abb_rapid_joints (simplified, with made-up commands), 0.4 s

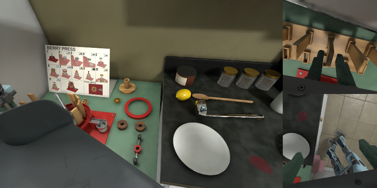R joints 130 57 -75 114 -60 115 -74, 349 -276 1261, 0 0 -100, -64 -76 -1, 110. L joints 50 111 -85 77 -57 52 -104, 135 771 920, -2 1 -100, 86 51 -1, 24. Torso joints 486. Base. Head 33 43. Camera 124 45 1414, 61 40 -68, 54 -84 0
T_ROB_R: MoveAbsJ [130.3,56.6,-75.3,113.9,-60.4,115.2,-73.9], v10, fine, tool0;
T_ROB_R: g_MoveTo 110.0;
T_ROB_L: MoveAbsJ [50.2,111.2,-84.5,77.0,-56.7,52.2,-104.3], v10, fine, tool0;
T_ROB_L: g_MoveTo 24.0;
Set_torso [486.1];
Set_base [0.0,0.0,0.0];
Set_head [32.9,43.1];

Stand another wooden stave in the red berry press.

T_ROB_L: g_MoveTo 0.0;
